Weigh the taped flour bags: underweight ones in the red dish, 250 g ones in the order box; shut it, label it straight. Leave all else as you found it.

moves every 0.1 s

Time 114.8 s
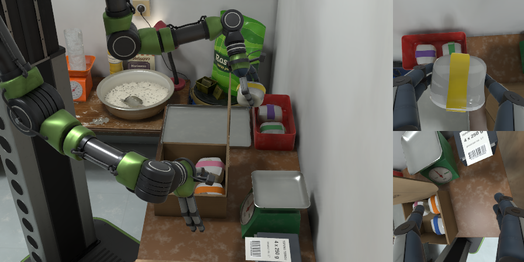C536 R505729487541588525480535408126t500425646i512574647m488574647e406669500 L547722604539592494478503403081t500549645i512450647m488450647e443677609

L518468441501521503500t500490500
L513479434502520503500
L509489431502519503500
L507495429501519502500
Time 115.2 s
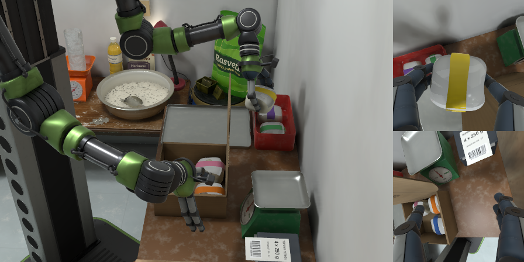C536 R505729487541588525480535408126t500425646i512574647m488574647e406669500 L552715583533594489457504410081t500548645i512450647m488450647e454676608

L506498428501519502500
L505500428501519502500
L505501428501519503500
L504502428501519503500
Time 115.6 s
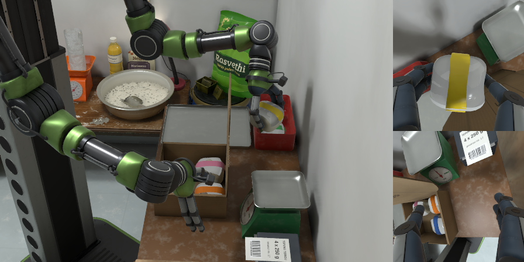C536 R505729487541588525480535408126t500425646i512574647m488574647e406669500 L554716559528595484439504421081t500548646i512450647m488450647e464674603

L504503428501518503500
L504504428501518502500i500510500
L504506429500518502500
L504508430499518502500
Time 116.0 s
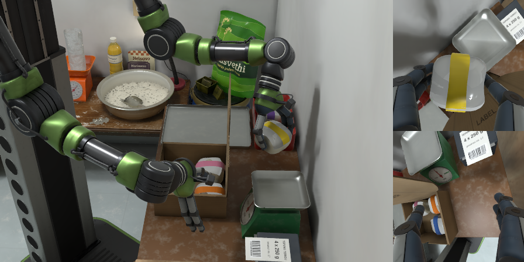C536 R505729487541588525480535408126t500425646i512574647m488574647e406669501 L556718536521596480424503435081t500548646i512451647m488450647e476669594

L503513434499517502500
L503521442498515502500
L501529455498512501500
L500535470498508501500
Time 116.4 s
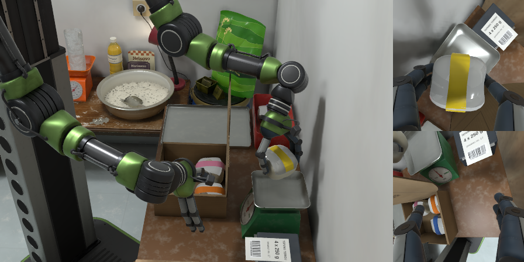C536 R505729486541588525480535408126t500425646i512574647m488574647e405669501 L558726517516596476414501448081t500548646i512451647m488450647e488660582

L499535483499505500500
L499532493
L499524499
L499514501
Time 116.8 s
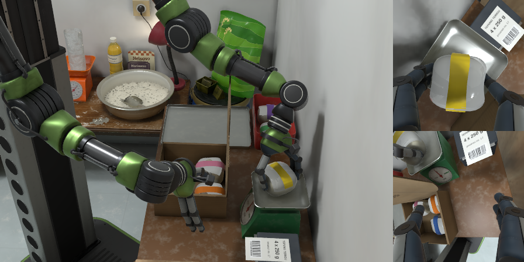C536 R505729487541588525480535408126t500425646i512574647m488574647e405669501 L558737514514596475413500451081t500548645i512451647m488450647e493654578

hold
Lm500509500
hold
hold
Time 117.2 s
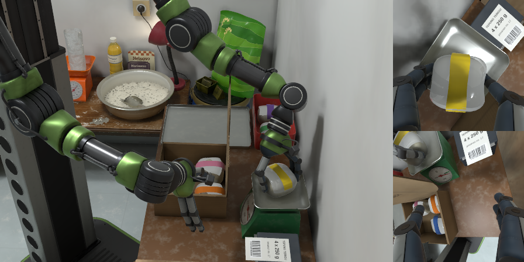C536 R505729487541588525480535408126t500425646i512574647m488574647e405669501 L558737514515596475413500451080t500548645i512451647m488450647e494653577

Li500509500m500508500
Lt500497500i500503500m500503500
L498499501t500507501i500494501m500494501
Lt500513500i500489500m500489500
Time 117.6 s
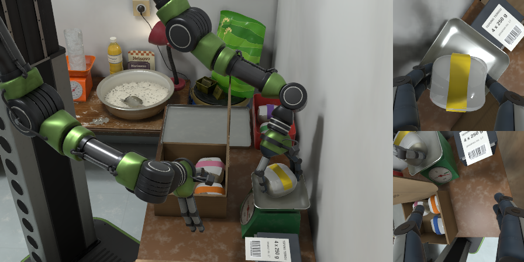C536 R505729486541588525480535408126t500425646i512574647m488574647e405669501 L558737514515596475413500451088t500552646i512448647m488447647e494654577

Lt500513500i500489500m500490500
Lt500511499m500493499
Lt500504499i500497499m500497499
Lt500500499
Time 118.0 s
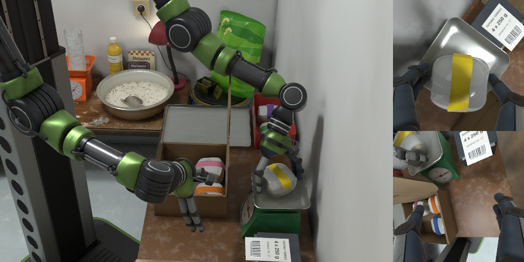C536 R505729487541588525480535408126t500425646i512574647m488574647e405669501 L558738515515596475413500451108t500564645i512439647m488439647e494654577

Lt500498500
hold
hold
Lt500497500i500503500m500502500
Lt500489500i500511500m500511500
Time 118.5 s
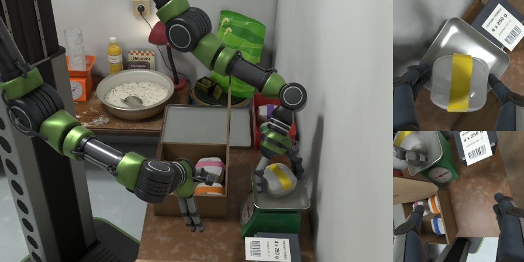C536 R505729487541588525480535408126t500425646i512574647m488574647e405669501 L558738514515596475413500451103t500561645i512441646m488440646e494654577

Lt500487500i500513500m500513500
Lt500487500i500513500m500512500
Lt500487500i500513500m500512500
Lt500499500i500513500m500513500
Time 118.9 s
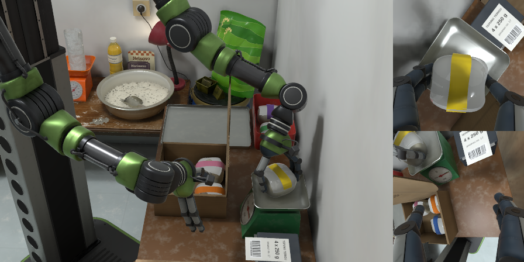C536 R505729486541588525480535408126t500425646i512574647m488574647e405669501 L558738514515596475413501451082t500550645i512451646m488450646e494654577

Li500502500
Lt500495500i500503500m500502500
Lt500488500i500505500m500504500
Lt500484500i500508500m500506500
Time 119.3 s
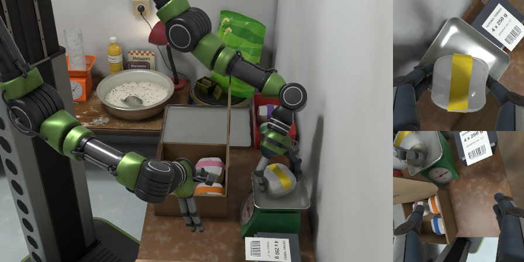C536 R505729486541588525480535408126t500425646i512574647m488574647e405669501 L558738514515596475413500451082t500551645i512452646m488451647e494654577

hold
R495498497498500498500 L499490501i500509500m500508500
R489495491496500495500 L499478502t500488500m500509500
R480492482493501490500 L498463510501498499500
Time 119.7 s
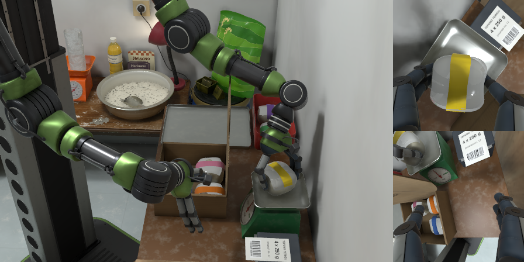C536 R503729485543587523481533408126t500425646i512574647m488574647e404670501 L558734515515596475413500451079t500548645i512452646m488451647e493655578

R471489475490501486500 L497451521502497498500
R465487470488501483500 L495452538502494498500i500510500
R462486467487501481500 L494463554502492497500
R463487466487501481500 L494477566502490498500
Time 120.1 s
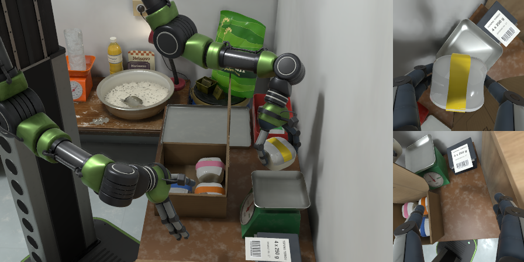C536 R493724475559580511485525404126t500425646i512574647m488574647e392674505 L557721527519596478416504445078t500547645i512452646m488451647e484663586

R465488468487501481500 L495488572502490498500
R471489472489501484500 L497494574502489498500
R477492478491501488500 L497497574501489498500
R485494486494501492500 L496498574501488497500
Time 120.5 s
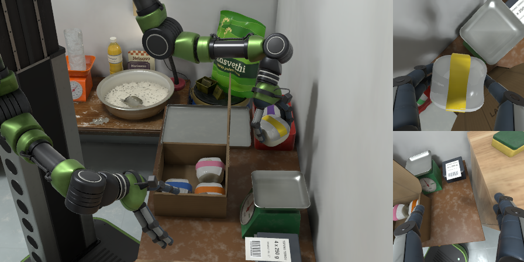C536 R485721465572569502488515402126t500425646i512574647m488574647e383676509 L556719551523595481424506436078t500547645i512452646m488451647e475670597

R491497493 L496499574501489497500
L496499574502488497500t500489500
R498499499 L496500574502488497500
L495500574502488497500
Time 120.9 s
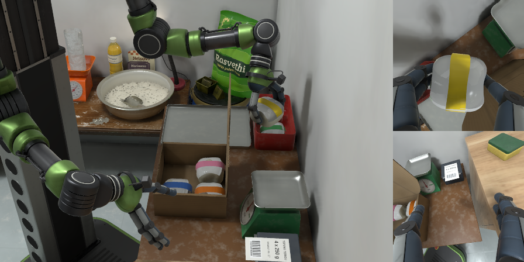C536 R483721464574567501488514402126t500425646i512574647m488574647e382676510 L555719575529595486433509426078t500547645i512452646m488451647e466673604

L495500574502488497500
L492500573503487496500
L487500572504487496500
L476501568505486497500
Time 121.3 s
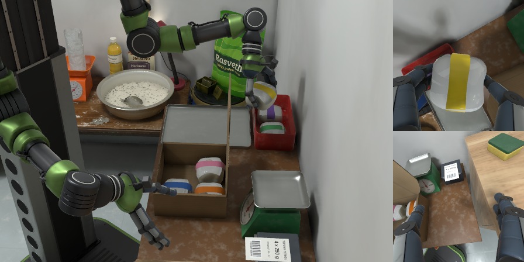C536 R483721464574567501488514402126t500425646i512574647m488574647e382676510 L553719598534594493445514418077t500546645i512452646m488451647e459675609

L464501561506486498500m500510500
L450503549507486499500
L440503536507487501500
L433502519507488504500
